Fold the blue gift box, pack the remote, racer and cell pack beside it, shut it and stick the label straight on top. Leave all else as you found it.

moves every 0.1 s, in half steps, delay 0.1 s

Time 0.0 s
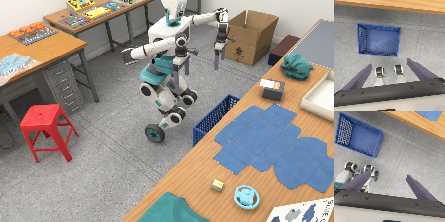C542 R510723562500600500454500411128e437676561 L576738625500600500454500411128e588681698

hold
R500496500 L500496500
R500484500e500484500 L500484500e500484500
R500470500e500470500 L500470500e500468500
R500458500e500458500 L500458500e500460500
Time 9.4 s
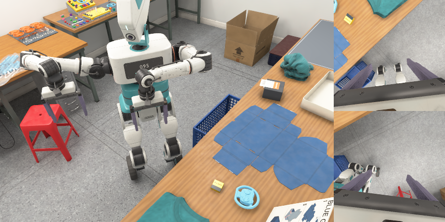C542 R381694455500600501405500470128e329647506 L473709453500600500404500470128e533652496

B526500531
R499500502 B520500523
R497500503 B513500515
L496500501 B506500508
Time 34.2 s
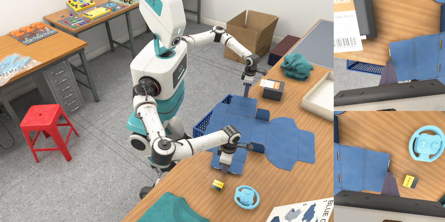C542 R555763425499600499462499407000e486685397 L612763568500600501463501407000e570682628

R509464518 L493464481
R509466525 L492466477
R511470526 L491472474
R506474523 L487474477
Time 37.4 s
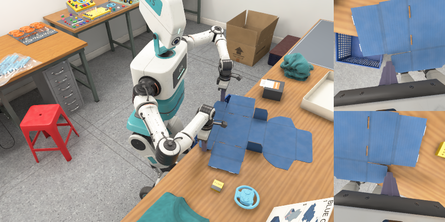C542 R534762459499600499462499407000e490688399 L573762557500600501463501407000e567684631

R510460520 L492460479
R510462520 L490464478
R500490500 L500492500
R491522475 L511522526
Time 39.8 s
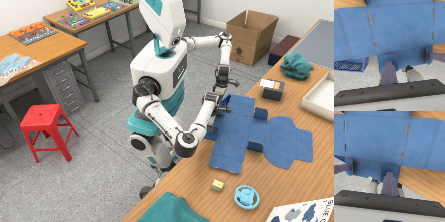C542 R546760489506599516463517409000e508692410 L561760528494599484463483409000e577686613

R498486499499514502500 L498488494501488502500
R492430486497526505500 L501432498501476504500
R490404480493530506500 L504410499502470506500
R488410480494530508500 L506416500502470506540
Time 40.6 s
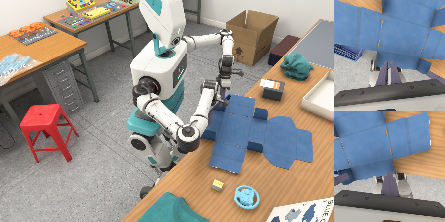C542 R541741485504600508431509428000e511683410 L564742524492598482500482402020e579680611

R474502497497534503500 L527502478497466511540
R474502497497534503500 L527502478496468509540
R474502497497534505500 L527502478496466509540e502500491
R475502499497534505500 L527502478497466511530e502498493
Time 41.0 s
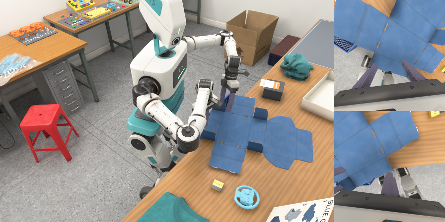C542 R536741484504600505414506449000e510682410 L570743519489597477526481405099e579681610

R475502499497534503500e502492501 L527502478497468511500
R476502496497534503500 L525502478496468509500
R474502497499536502500 L525502478498466509500
R475502499499536502500 L527504478498466509500
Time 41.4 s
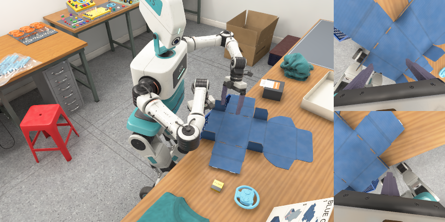C542 R530742484502600502404502473000e510681410 L576743515487595473551483416120e580682608

R479506498497534503500 L524508473497466511500
R483512499497534503500 L519516470497468511500
R491522498499534502500 L509530464499468511500
R497530497501534502500 L500542456501466512500
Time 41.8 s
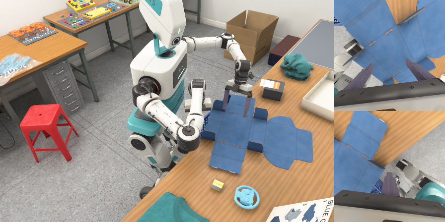C542 R526743483501600500400501496000e511682410 L580745509487594468570486430120e580684605

R501534498500536500500 L497548453503466512500
R502536499500536500500 L497550453501468512500
R502536499502534499500 L497550453501468512500
R504534499502532499500 L496548455501470510500
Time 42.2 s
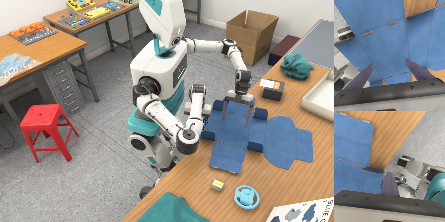C542 R526751483500600500403500526000e510687410 L580757498486593466588496452120e582689597

R501520498500520500500 L496528472500482506500
L500508492
L500500500
R500500500
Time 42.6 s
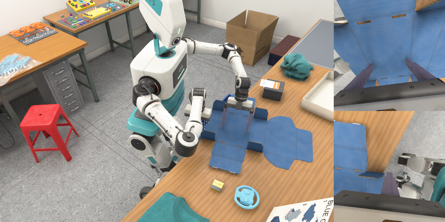C542 R526755483500600500407500538000e508690410 L579762493486593465593500462120e582693591

R502500499 L500502500
R505500503 L501508502500498500500
R510500507 L499516504
R512500505 L499520502
R510500499 L500520500
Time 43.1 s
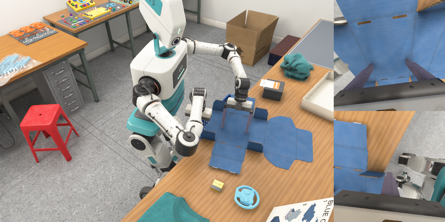C542 R527755483500600500407500538000e509690410 L579763494486593465593500463120e582694592

R515500494
R520500490
R518492491
R519482493 L500518500
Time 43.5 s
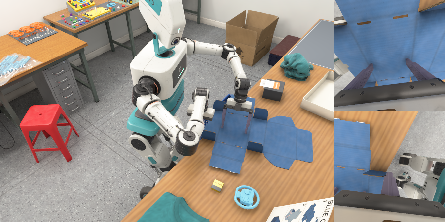C542 R530755483499600500407499537000e509689410 L579764494486592464593500463120e581694592

R523478492499500498500
R526476491
R532474487
R537474485
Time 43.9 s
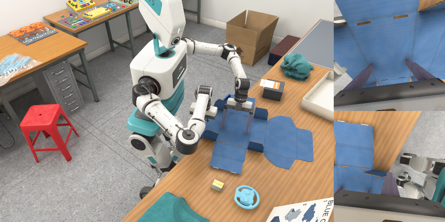C542 R534750481499600500407499537000e510687410 L580764494486592464593500464119e581695592

R543478484
R546482485 L497518503
R550488484
R552494485
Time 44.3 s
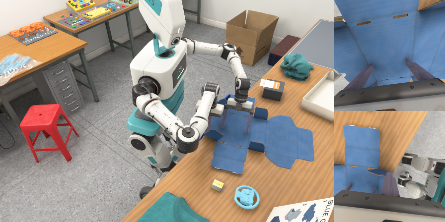C542 R541745479499600500407499537000e510684410 L580764493486592464593500464119e581695592

R554502485e507492504
R551508484
R548516485
R542520486
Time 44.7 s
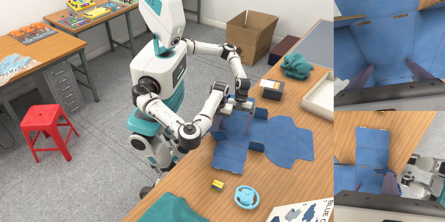C542 R551743476500600500407500537000e512682412 L580764493486592464593500464119e581695592

R536526488
R530528488 L497516503
R517522493 L497504503
R503518497 L497486505502502499460
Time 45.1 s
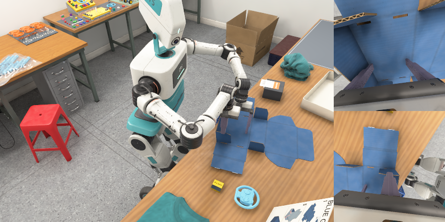C542 R560745473501600500407501537000e514682413 L580764493486592464593500464119e581695592

L493452510500502500460
L487422514496500501460e505460524
L484416517496500501460
L478424519496500501467
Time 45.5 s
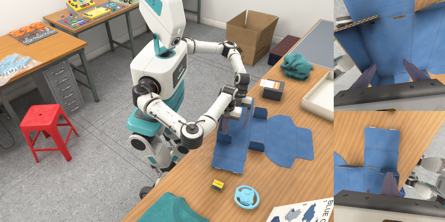C542 R561746472501600500407501537000e514683413 L578757495486592464593500463099e582690595

L461438523496500501500
L445454526496500501500
L435476527
L438494524
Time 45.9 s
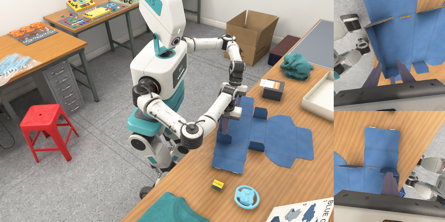C542 R561746472501600500407501537000e514683413 L570741501486591461593499463055e581684602

L457502516
L477502508
L490502503
hold
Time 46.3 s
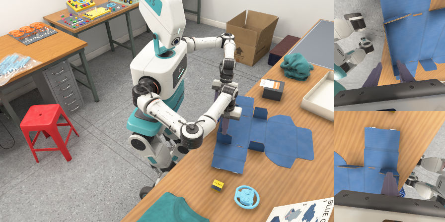C542 R561746472501600500407501537000e514683413 L560740504486591461593499464055e581684605

hold
hold
hold
L501536496501496502482
L502570491501492502500
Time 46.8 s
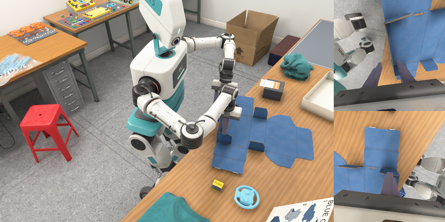C542 R561746472501600500407501537000e514683413 L559740505485591461593499463055e581684605

L502582493498492501500
L505580496e493532504
L506570498
R494512502 L506552498500500500483
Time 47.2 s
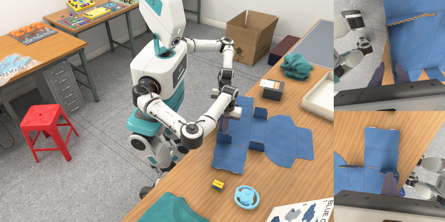C542 R561746472501600500407501537000e514683413 L560756503486591460595500468037e579692605

R494500502 L506530498
R496490501 L508510498
R498490501
R500496500
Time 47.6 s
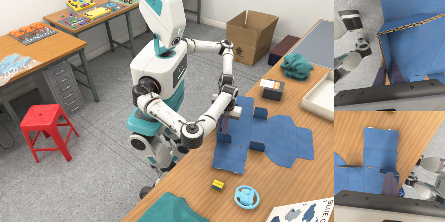C542 R560744473500600500407500537000e514682413 L561764503486591460595500468020e579695604

R500500500
L500500500500500500490
L500500500500500500490
L500500500500500500490
hold
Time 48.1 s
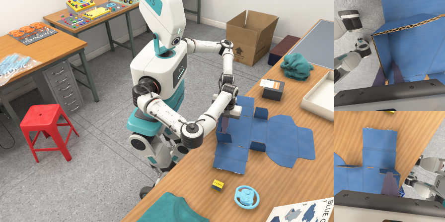C542 R560744473500600500407500537000e514682413 L561763503487590460595500468020e579695604

L498500501501500502493
L498502501501500502494
L500502500500500500494
hold
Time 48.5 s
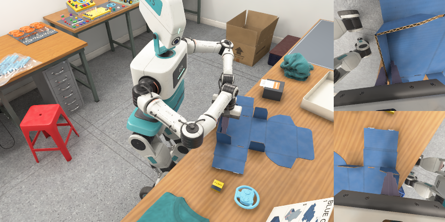C542 R560744473500600500407500537000e514682413 L561763503487590459595499468005e579695604

hold
hold
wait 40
R505498496500500500540 L498502501
R536486482500496500540 L498512501
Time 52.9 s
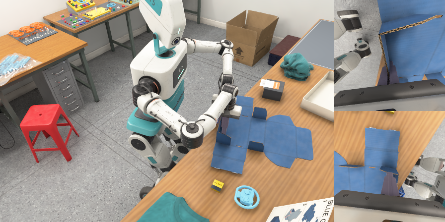C542 R560744473500600500407500537000e514682413 L561763503487590459595499468003e579695604

R569476464500492500540 L498520501
R584482460500494500540 L498520501
R589492463500496500540 L498520501503500503495
R594500465500498500540
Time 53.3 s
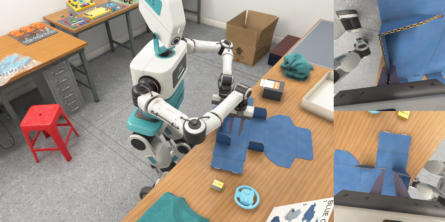C542 R575740466500600500406500533044e517680416 L561764503488590459595498468003e579695605

R594506465499500498540
R581522469499500498540
R562538476498500499536
R538558487
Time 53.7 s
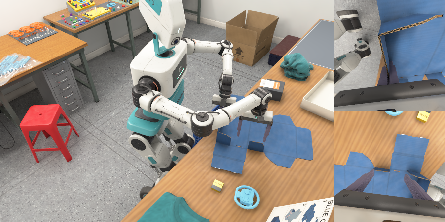C542 R593743459499600501406499533121e525679425 L561764503487590459595498467003e579695604

R517568495499500498500
R506554498
R502530499
R502514499
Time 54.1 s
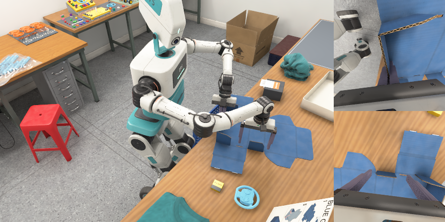C542 R596754458500600500406500533128e527685429 L561764503487590459595499467003e579695605

hold
hold
hold
R490502503
R481504505
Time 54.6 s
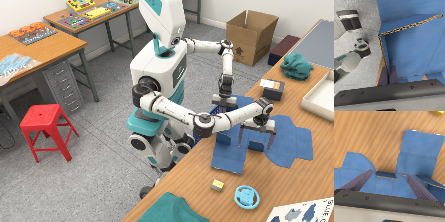C542 R596755458500600500406500533128e527685429 L561764503487590459595499467003e579695604

R478506504
R481506505
R483496505501502502500
R483488507 L498520501502500501500
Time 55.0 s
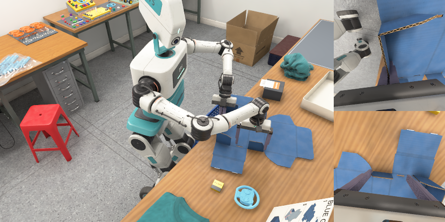C542 R592756459501600500406501533128e525686425 L561764503487590459595499467003e579695605

R479480508
R475478509
R472480512
R470482512
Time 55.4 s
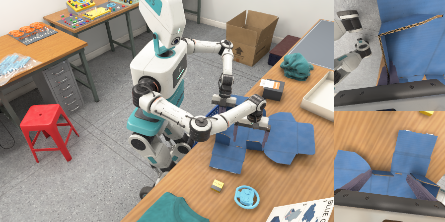C542 R590752460502600499406502534128e523684423 L561764503486590459594499466003e579695605

R466484514
R463488515
R462494513
R462498513502498506485
